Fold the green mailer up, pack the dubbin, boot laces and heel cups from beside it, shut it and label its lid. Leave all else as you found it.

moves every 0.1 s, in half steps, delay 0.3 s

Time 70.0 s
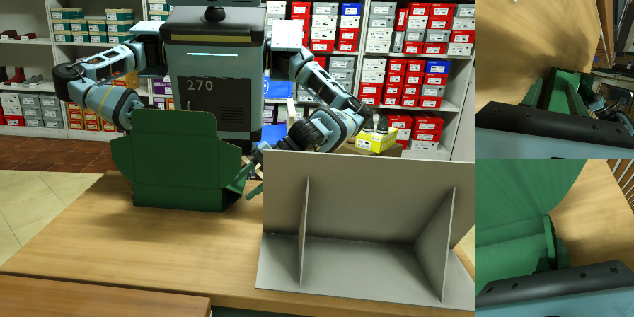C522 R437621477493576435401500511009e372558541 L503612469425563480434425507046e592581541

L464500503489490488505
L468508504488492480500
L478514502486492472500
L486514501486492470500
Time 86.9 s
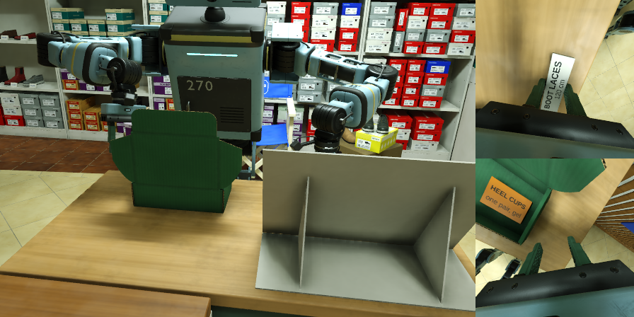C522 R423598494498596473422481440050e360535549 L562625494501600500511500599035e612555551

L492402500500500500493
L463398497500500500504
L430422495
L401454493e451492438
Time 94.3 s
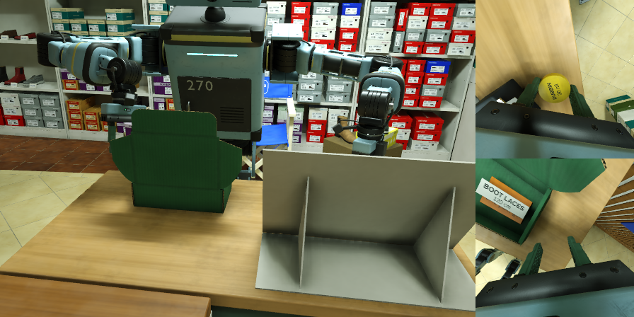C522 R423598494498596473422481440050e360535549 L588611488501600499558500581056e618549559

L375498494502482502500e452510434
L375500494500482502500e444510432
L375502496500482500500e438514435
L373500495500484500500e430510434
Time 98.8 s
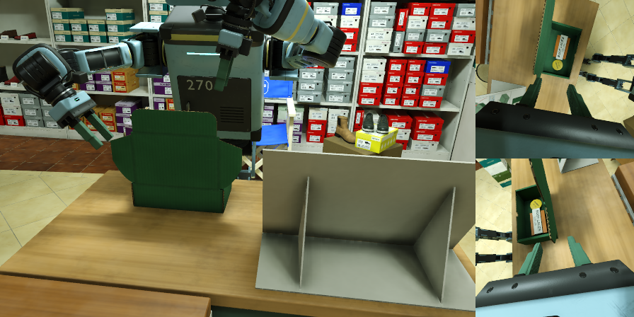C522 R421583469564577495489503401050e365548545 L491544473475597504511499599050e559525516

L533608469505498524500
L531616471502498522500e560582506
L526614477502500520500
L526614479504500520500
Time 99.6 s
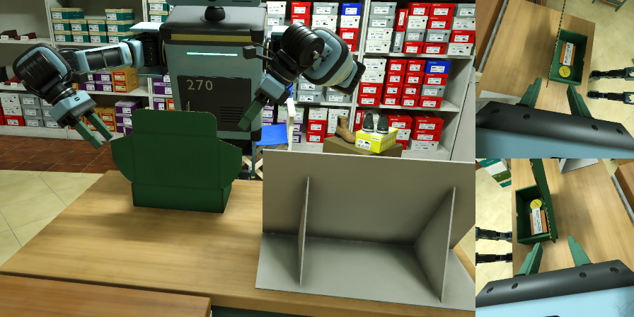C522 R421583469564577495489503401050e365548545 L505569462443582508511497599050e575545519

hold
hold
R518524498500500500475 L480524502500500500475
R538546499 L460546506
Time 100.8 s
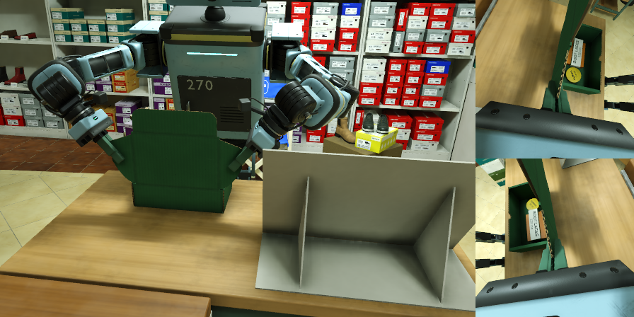C522 R430594469564577495489502401002e368554543 L498593460437577508510498599002e573561521

R510504518496560501500 L496504521496440499500
R510506518496560501500 L494504524496440501500
R512506518496558501500 L492504520496444501500
R513508516496554499500e483504520 L489506518498446500500
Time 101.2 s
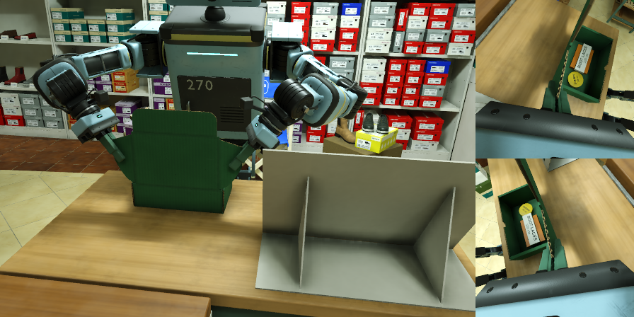C522 R431594471560577478465500406002e362553548 L498593462437577491485500599002e580563525

R515508515496552499500e498532509 L489506518498446502500
R517510515496554499500e508542498 L487506519496444503500
R519510513495556497500e518536488 L485508517496444503500
R519512513493558497500 L483508518495442505500
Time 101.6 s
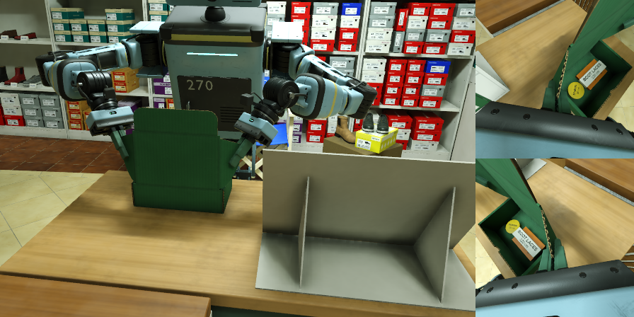C522 R433594474545575451429496430002e354551556 L497593467446575461444503583002e589564531

R520512510491558496500 L483508516493442507500
R522512510491556494500 L482508514494444509500e444532483
R522512508488554492500 L482508512492446512500e435532482
R522514508486554493500 L480510514490446512500e428536486
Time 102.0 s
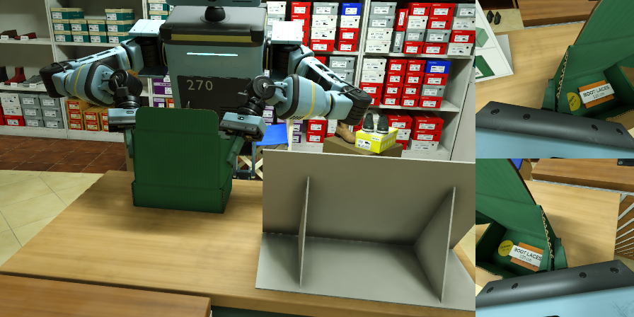C522 R436594477519569431405495469002e357559554 L495594470467569436413505550002e586569531

R519520513475540495500 L485516517478460512500e447542500
R514530518457520500500 L492526522460480512500e483546520
R509536523448500506500 L499532525449498508500e514544532
R504538522450488514500 L502532522449512500500e531532535
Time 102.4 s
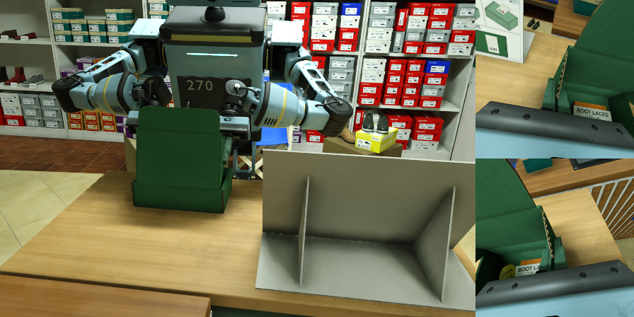C522 R439596479490559420401500512002e370569546 L492595473492559420400500509002e572577527

R503530516468486512500 L501524514464516495500
R504518507489492508500 L497512507
hold
R505510503504498501500 L494504503504502499500
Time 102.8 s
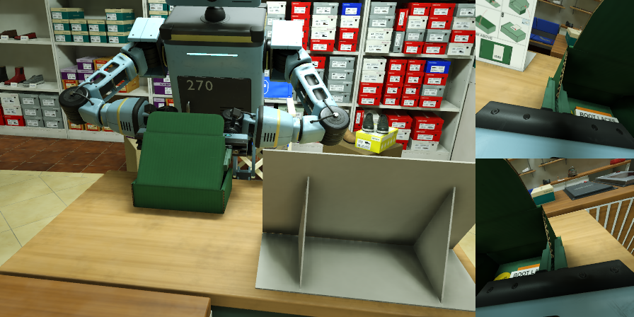C522 R440601484489523403401500511002e371579551 L492601477491523403400499510002e574586533

hold
hold
R504510501504498501516
R503510504
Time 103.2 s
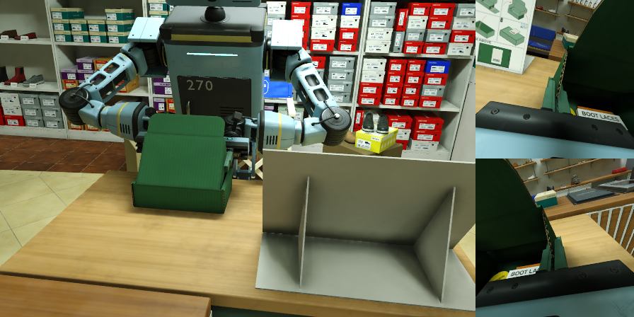C522 R440602484490519402401499510002e371580552 L492602478489519402401500511002e576587535

R504508507510500498515
R502494532537504493500e500510508
R508486562566502491500e507526515
R510470571564486504540e500508508
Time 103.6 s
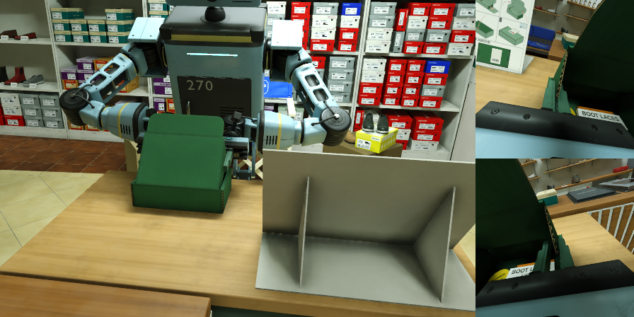C522 R440603485490521403400499510018e371581552 L492602478489520403401501512002e575587535

R505444558542460526540e473462495
R503424538522440540540e457424488
R506420521515434544538e457410486
R509424513517434544534e468406484
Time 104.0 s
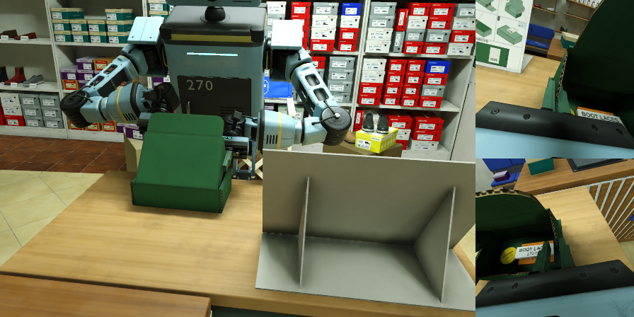C522 R442597497495557418400495502024e371583554 L492601478487521403401500513002e576587535

R513430512521436543500
R520436496529440543500
R533442471537446544500
R541448451541452543500
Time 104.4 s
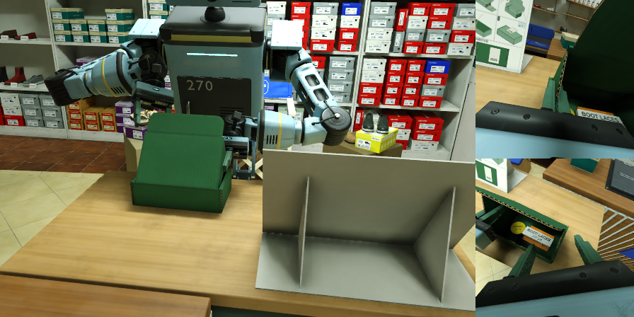C522 R443581502513568428418466453080e362565551 L492601478487520403401500513002e576587535

R542454445541456541500
R541462447538458537500
R543474447535462532500e595422457
R544488446530468529500e594422469
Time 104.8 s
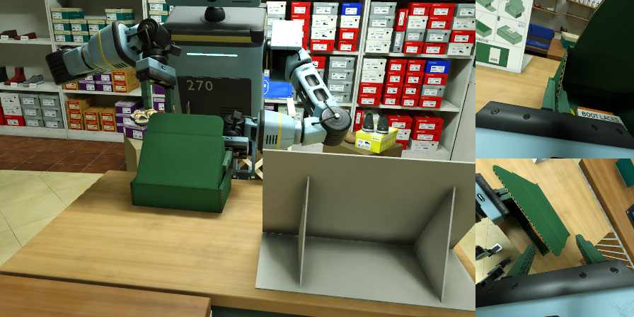C522 R451568494512589455457464417080e371547540 L491601478488521403401500513002e576587535

R545520461516482517500e575458479
R545560481505494507500e548508484
R527578505510500500500e520534490
R510580520522502496500
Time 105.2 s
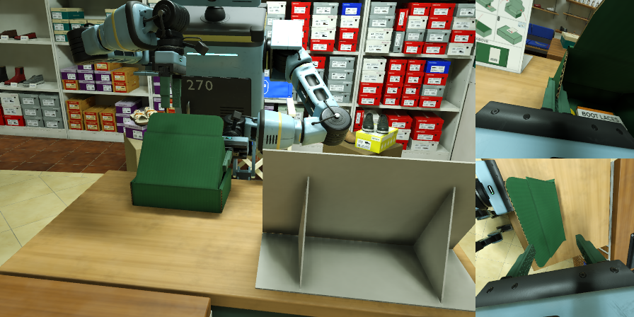C522 R461564484498598479489479403080e393530530 L491601478487521403401500513002e576587535

R503578516529500494500
R500584502532500496491
R498578488536502495500
R498568478540502494500
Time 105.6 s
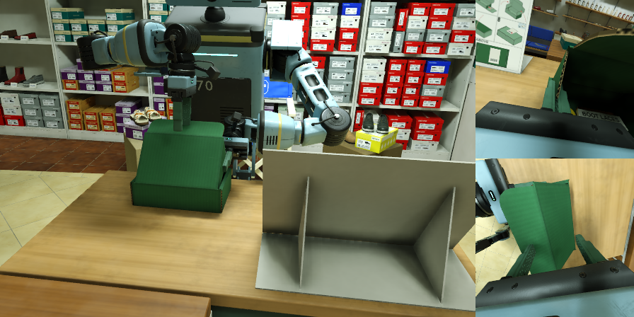C522 R466579486499600492490492401080e400535527 L492602478487519403401500513002e576588535

R499546484526500497500
L500502498
hold
R495506497498502498500
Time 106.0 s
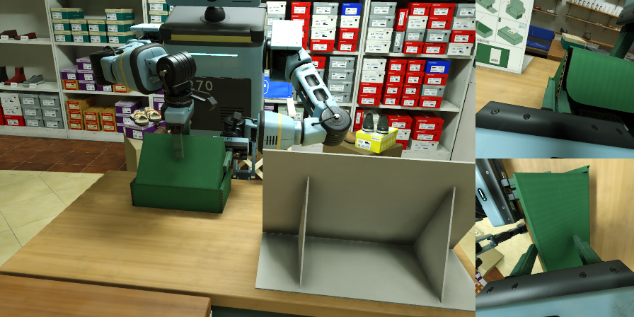C522 R466593484502598521490521403071e409544526 L492602478488519403401501512002e576588535

hold
R497504496 L500504500502500500515
hold
hold
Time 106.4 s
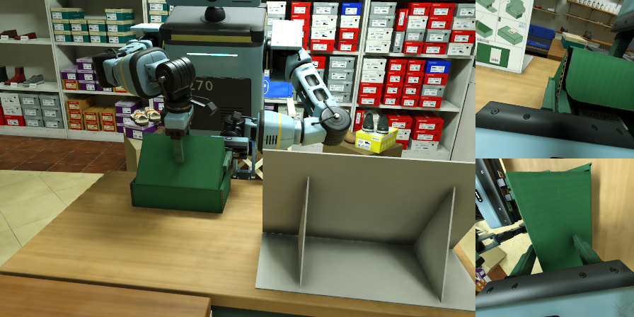C522 R466594484502597523490523403071e411545526 L492602478488520403401501512002e575587535

hold
L500498502506500499500
R498504498498500500497 L505490538534496497500e492518512
R498504498498500500496 L510482582566492495500e470546524
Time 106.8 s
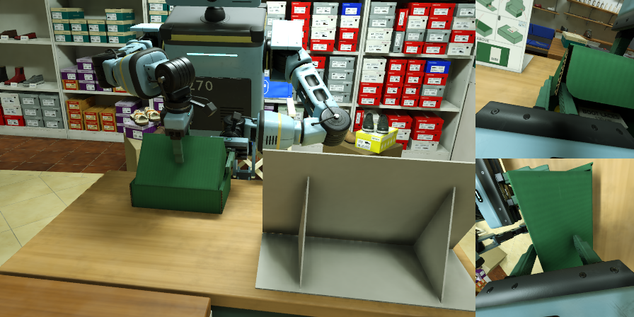C522 R466594484502597522490523403071e411545526 L492602478488521403401501512017e575587535

L532484581562496494500e487540527
L565490540
R494512503490500502500 L588488491506500499500
R490526512476498505494 L593478453502500500515
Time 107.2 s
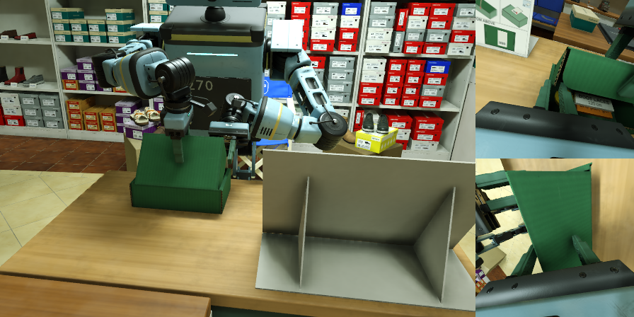C522 R466594483502598522490522403068e410545526 L493599489491550414400499509017e573592537

R489536516467498507500 L596480449499506486500
R491540518460498506500e445508513 L601488464497514466500e593432527
R495538515464500505497 L608498481499520451500e593424537
R496536513472500503492 L616504489499524443500e592422551
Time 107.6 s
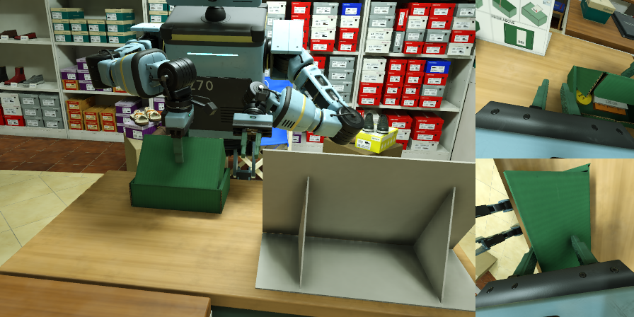C522 R465597485501600509491509401063e406546526 L512596486492556418400501510031e587589543

R499532515484500503500 L619506493497526442500e586422563
R500532520494500501528 L621508494497526442500e575422571
R501528528514500499500 L621504494499526441500e564422575
R501522535536500497500 L619504495498526439500e551424574
